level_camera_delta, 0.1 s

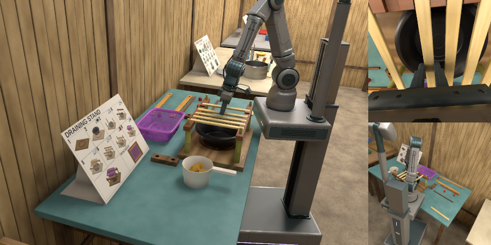R 210 595 1392, -14 98 14, -31 9 -95, 19. Base. Camera 771, 2 43 90, 100 -4 0

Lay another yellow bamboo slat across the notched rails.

R501504501490500503481 B500500500
